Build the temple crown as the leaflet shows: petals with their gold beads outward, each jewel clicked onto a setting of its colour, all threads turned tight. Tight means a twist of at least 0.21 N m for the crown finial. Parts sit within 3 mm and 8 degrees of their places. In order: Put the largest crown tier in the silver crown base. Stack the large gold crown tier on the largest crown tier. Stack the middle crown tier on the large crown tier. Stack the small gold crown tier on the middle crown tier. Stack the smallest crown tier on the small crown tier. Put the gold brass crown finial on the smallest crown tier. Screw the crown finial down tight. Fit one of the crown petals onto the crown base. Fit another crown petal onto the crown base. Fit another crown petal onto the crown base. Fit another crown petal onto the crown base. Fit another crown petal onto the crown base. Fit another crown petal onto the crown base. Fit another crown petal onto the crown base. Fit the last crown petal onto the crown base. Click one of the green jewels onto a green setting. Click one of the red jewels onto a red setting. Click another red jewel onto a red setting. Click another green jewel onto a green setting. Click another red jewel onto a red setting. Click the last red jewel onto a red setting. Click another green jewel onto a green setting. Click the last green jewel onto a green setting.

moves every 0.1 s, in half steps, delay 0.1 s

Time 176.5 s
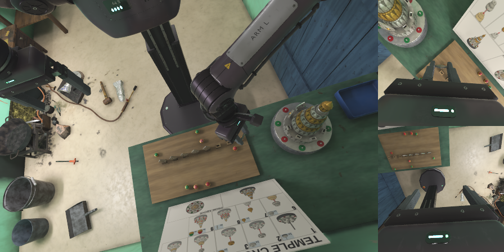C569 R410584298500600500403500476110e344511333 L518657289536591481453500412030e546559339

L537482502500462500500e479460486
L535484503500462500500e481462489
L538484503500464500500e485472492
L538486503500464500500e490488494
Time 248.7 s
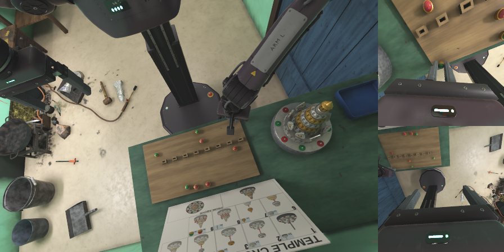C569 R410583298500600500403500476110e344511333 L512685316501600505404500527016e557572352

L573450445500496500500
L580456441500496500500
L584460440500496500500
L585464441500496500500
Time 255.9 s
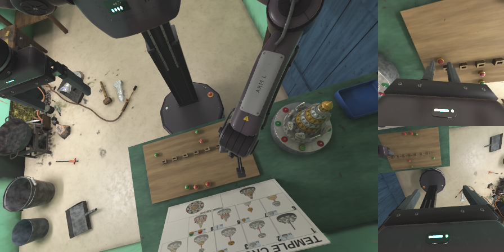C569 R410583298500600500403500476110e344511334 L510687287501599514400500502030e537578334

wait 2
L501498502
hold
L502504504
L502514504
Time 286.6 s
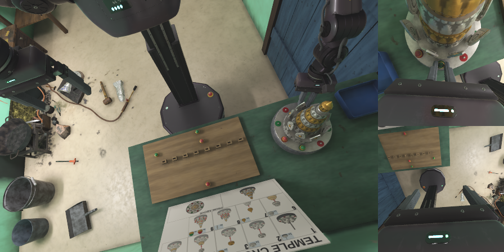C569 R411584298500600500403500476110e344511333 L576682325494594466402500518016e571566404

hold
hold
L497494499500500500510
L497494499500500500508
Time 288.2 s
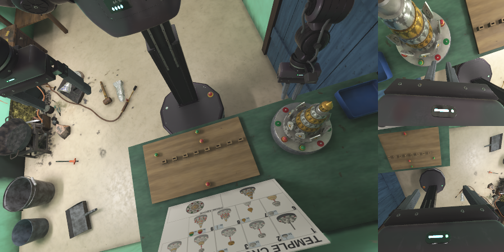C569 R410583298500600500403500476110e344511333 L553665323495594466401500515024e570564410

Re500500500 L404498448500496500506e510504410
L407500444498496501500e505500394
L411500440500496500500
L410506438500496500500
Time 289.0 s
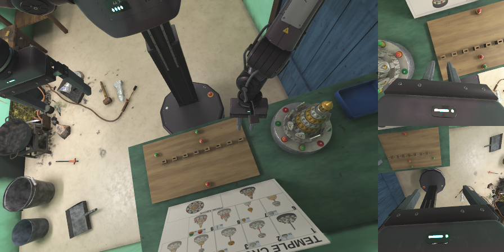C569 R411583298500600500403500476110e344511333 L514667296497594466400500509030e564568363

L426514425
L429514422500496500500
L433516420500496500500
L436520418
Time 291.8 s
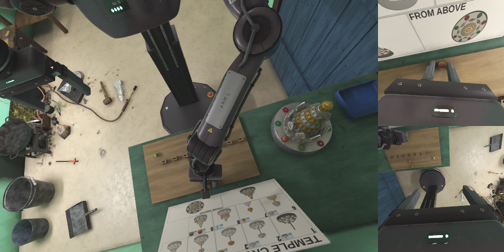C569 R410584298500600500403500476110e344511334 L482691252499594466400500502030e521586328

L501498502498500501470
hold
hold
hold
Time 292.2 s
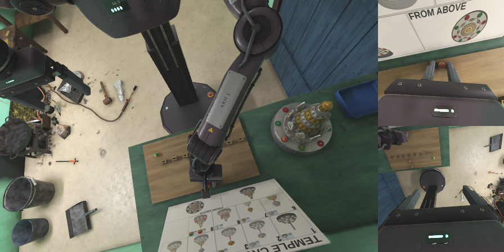C569 R410584298500600500403500476110e344511334 L482691252499594465400500502020e521586328

hold
hold
L502494504
L504478507500498500500
L509460513500496500500
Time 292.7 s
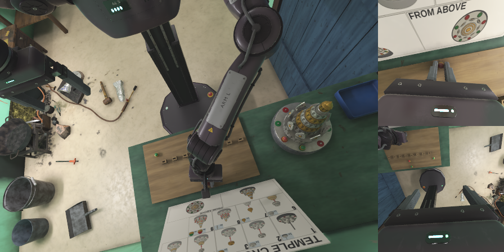C569 R410584298500600500403500476110e344511334 L483690252499594466400500502017e523585328

L527452536500492500500e547466510
L549452556500490500500
L561458568500488500500
L570466572500486500500
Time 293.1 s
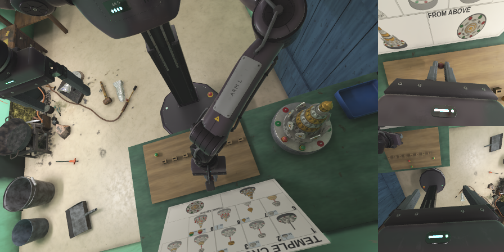C569 R410584298500600500403500476110e344511334 L490680261501594465400500496017e537578334

L574474575502484499500
L575478574503484501500
L575482572501482502500
L576484571500480500500
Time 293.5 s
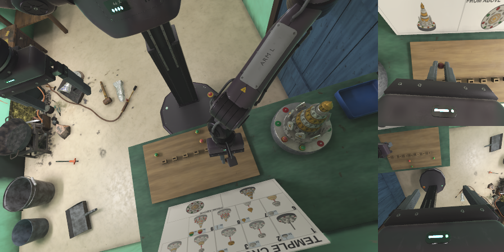C569 R410583298500600500403500476110e344511334 L506674277505594466401500484017e553574347

L576486571500478500500
L579486572500478500500
L579488572502478499500e541482571
L578492570502478499500e533482571
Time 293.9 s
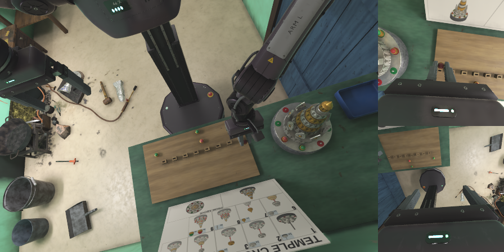C569 R410583298500600500403500476110e344511334 L523671292510594467405499468017e564570364

L578494570500480500500
L580496569500482500500
L580498569500484500500
L581502567500484500500
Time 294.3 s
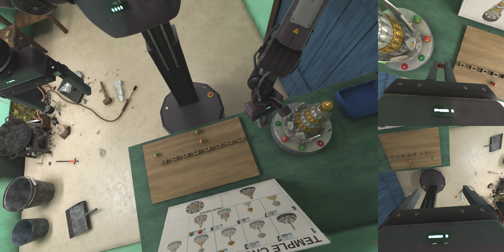C569 R410583298500600500403500476110e344511333 L541670307515594470411499454017e570568384

L581510562499486498500
L575518556499488498500
L557526538500490500500
L537532520502492499500
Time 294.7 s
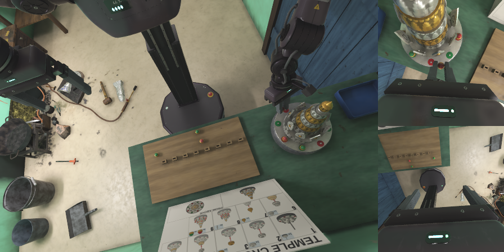C569 R411583299500600500403500476110e344511333 L558673320519594471416500445017e571567399

L517528507
L504518503
L498506501
L496500502
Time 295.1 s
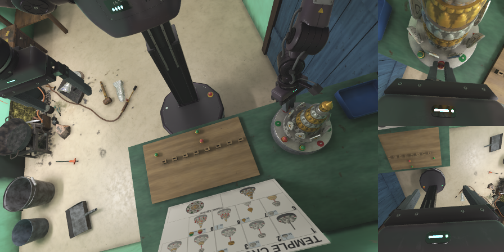C569 R411584298500600500403500476110e344511333 L562679321520594472418500443017e571568397

hold
hold
hold
hold
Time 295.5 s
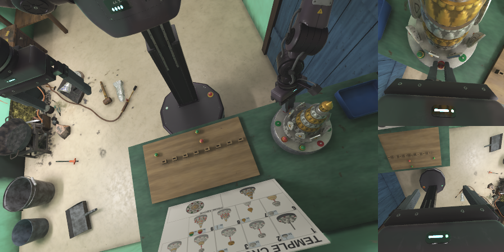C569 R411583298500600500403500476110e344511333 L561679321520594472418500443017e571568397

hold
L496498500
hold
hold
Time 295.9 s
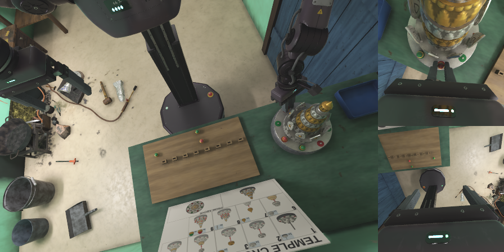C569 R411583298500600500403500476110e344511333 L561679321520594472418500443017e571568397

hold
L499504503
L499510503
L496512502
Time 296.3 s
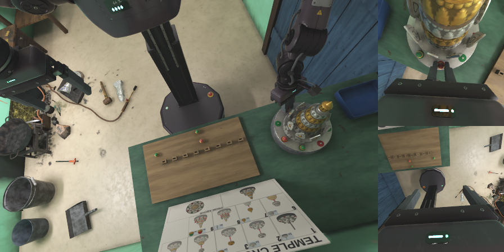C569 R411583298500600500403500476110e344511333 L561680321520594472418500443017e571568396

L496512502498500501500
L498512501
L499512503
L499514503
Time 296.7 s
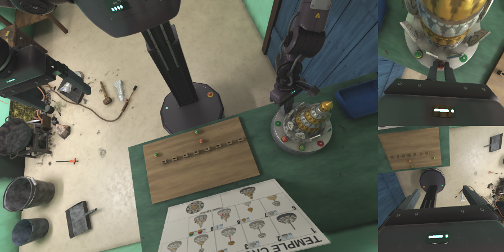C569 R410583299500600500403500476110e344511333 L561682321520594471418500443017e571569396

hold
L498508501
L499504503
L499498503
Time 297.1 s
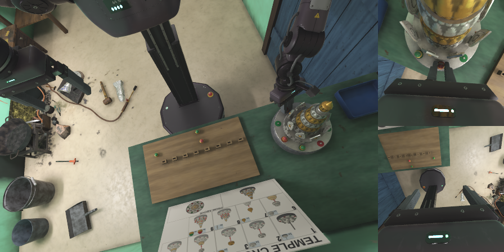C569 R410584298500600500403500476110e344511333 L561682321519594471418499443017e571569396

L499494503
hold
hold
L498494501499500498510
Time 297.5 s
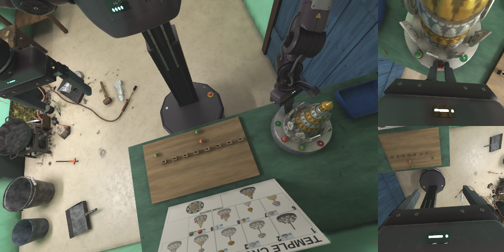C569 R411583298500600500403500476110e344511333 L561682321519594472418499443017e571568396

L498494501501500497507
hold
L498494501500500500500
hold
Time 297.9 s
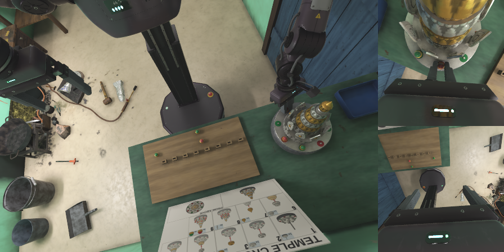C569 R411583298500600500403500476110e344511333 L561682321519594472418499443027e571568396

hold
L497496504
L495478507
L488458508
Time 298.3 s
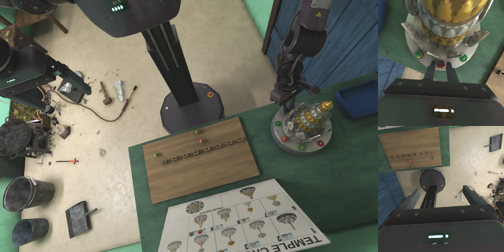C569 R411583298500600500403500476110e344511333 L561680321519594472418500443024e571568397

L469450505503500501500
L445452498506502504500
L423462485509502504500e502496445
L407476475509502504500
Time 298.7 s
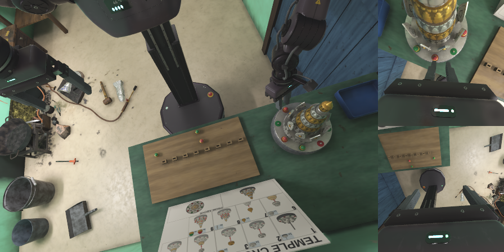C569 R411583299500600500403500476110e344511333 L550670321516595475417500444024e571566395

L400486470510504506500
L396496472513504507506
L398500471513504507500
L398504471513504509500e465508390
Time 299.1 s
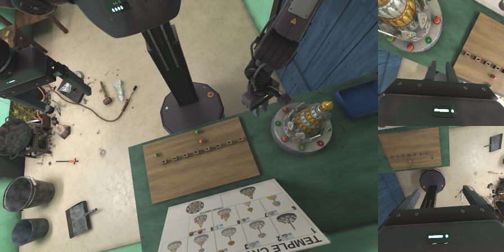C569 R411584298500600500403500476110e344511333 L528669314511598483416500446024e568568374

L400506470513504509500
L401508467513504507500
L400512470513504509500
L401514467513504509500
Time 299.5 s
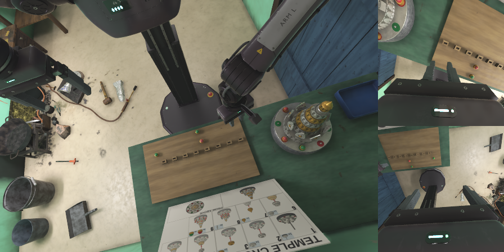C569 R410583298500600500403500476110e344511333 L506671306504600492414500449030e557572352

L401520469513502507500
L404524470510502506500
L410532472507504505500
L419538474507504505500e426526450
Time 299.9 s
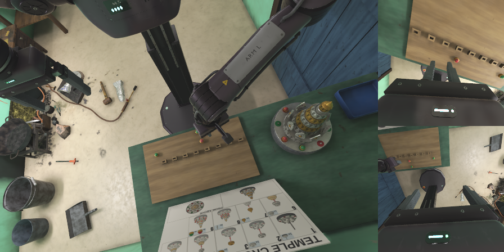C569 R410584298500600500403500476110e344511334 L485677299500600501413500451030e541578337

L442544482506502504500
L468542489504500503500
L488532499
L501518502
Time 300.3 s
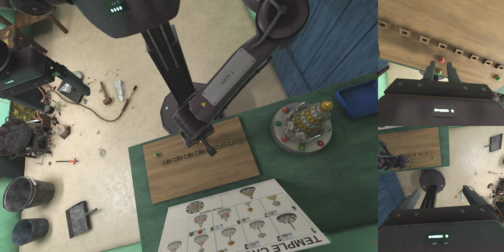C569 R410584298500600500403500476110e344511334 L476686296498600505413501451030e531583332

L504508503
hold
hold
hold
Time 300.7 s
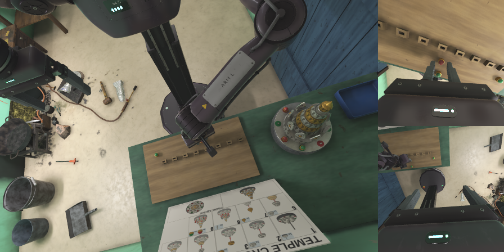C569 R410583298500600500403500476110e344511334 L477687296498600505413500451030e531584332

hold
hold
L504498503
hold
L502500504
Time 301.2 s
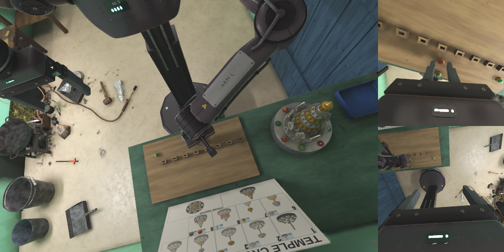C569 R410584298500600500403500476110e344511334 L477687296498600504413500451030e532584332

hold
hold
L501508502
L501518502
L499518503
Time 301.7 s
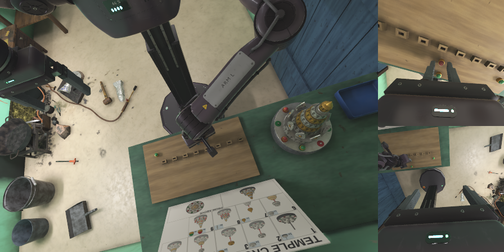C569 R410584298500600500403500476110e344511334 L477689296498600504413500451030e531585332

L500514504
L502508504
hold
hold
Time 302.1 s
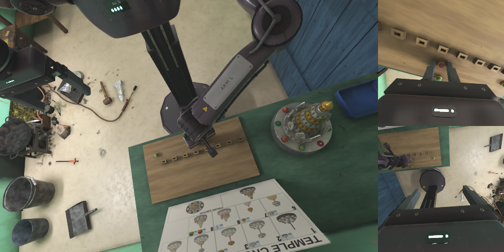C569 R410584298500600500403500476110e344511334 L477691296498600505413500451030e530586332

L501498502500500500470
hold
hold
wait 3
L501496502
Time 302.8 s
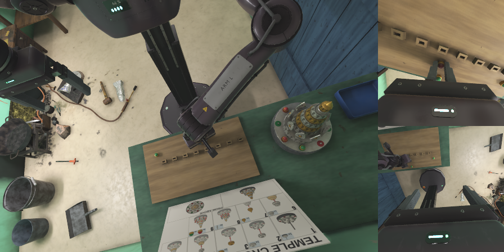C569 R410584298500600500403500476110e344511334 L477691296498600505413500451017e530586332

L503478501
L511458495
L536448482
L560446468
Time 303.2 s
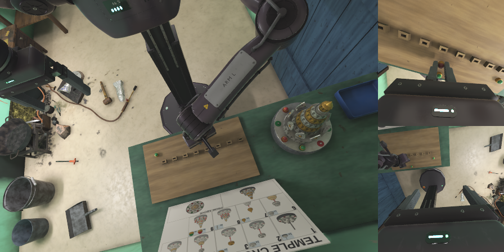C569 R410584298500600500403500476110e344511334 L480684294498600504413500451017e534582333

L579452460501498502500
L589460459
L596466463500498500500
L596470465
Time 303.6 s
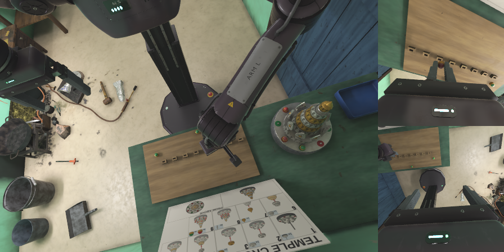C569 R410584298500600500403500476110e344511334 L499675285497600505413500450017e541575336

L597474471500496500500
L599476474e517474512
L601478478499496498500
L602478480
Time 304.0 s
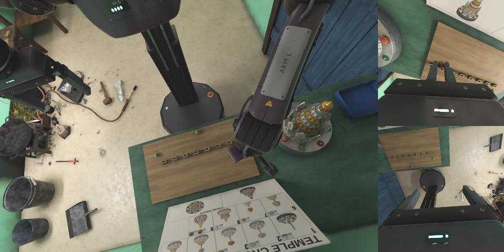C569 R410583298500600500403500476110e343511334 L521669278497600505415500448017e546570339

L603484486500498500500
L605484490500496500500
L604488497
L606490500499496498500
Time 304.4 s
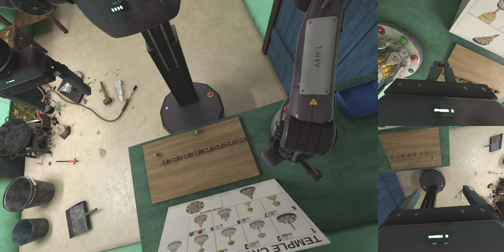C569 R410583298500600500403500476110e343511334 L544666275497600505416500446017e548568341

L606494505
L604498510500498500500
L602504520500498500500
L598512529
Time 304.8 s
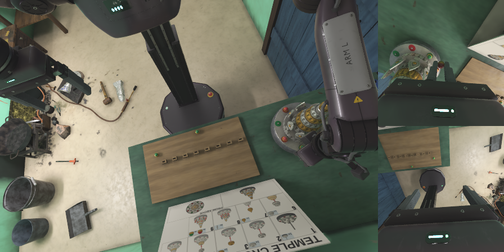C569 R410583298500600500403500476110e343511334 L568666277497600505417500444017e547570340

L589526538499498498500
L575536543e479542490
L549544540499498498500e484544495
L520544530e489536501
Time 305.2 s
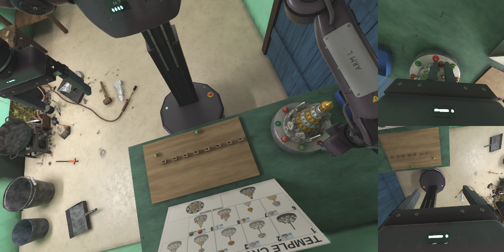C569 R411583298500600500403500476110e343511334 L584674285497600504418500443017e545577339

L503532519e488526499
L496518511e486520494
L494506505e487514493
Le493506495
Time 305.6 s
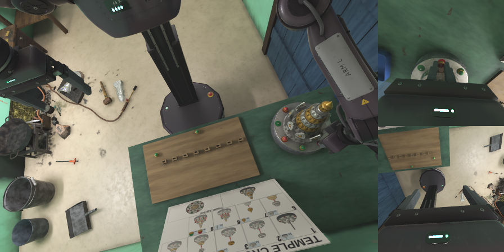C569 R411583298500600500403500476110e344511334 L585680287497600504418500443017e543581339

hold
hold
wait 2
L495502507
L493508508
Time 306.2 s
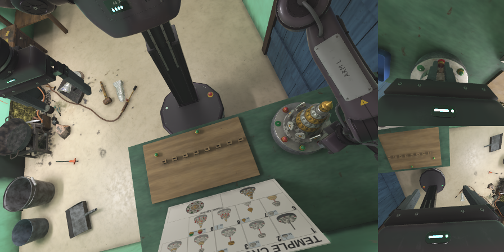C569 R411583298500600500403500476110e343511334 L585680287497600504418500443017e543581340

L492512506
L494510505
L496512506500500500500
L496512506
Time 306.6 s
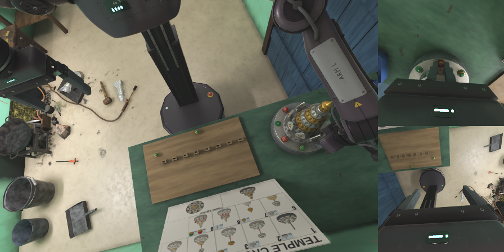C569 R410583298500600500403500476110e344511334 L585682287497600504418500443017e541583339

L496514506
hold
L496508506
L496502506
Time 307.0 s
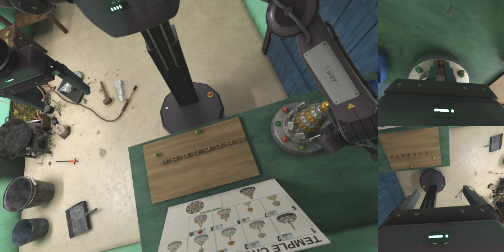C569 R410583298500600500403500476110e344511333 L585682287497600504418500443017e540584338

L496498506
L496494506
hold
hold
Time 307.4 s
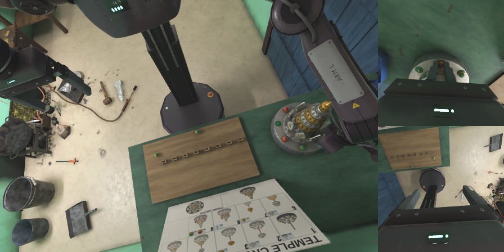C569 R411584298500600500403500476110e344511334 L585683287497600504418500443017e542583339

hold
hold
L496494506500500500510
L496494506500500500507
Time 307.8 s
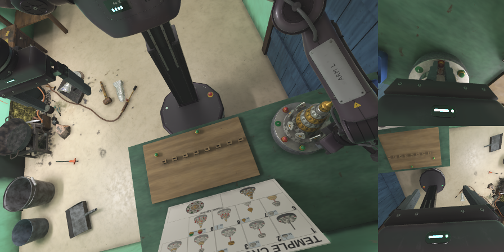C569 R411583298500600500403500476110e343511334 L585683287497600505418500443017e542583339

hold
hold
hold
hold
L496494504
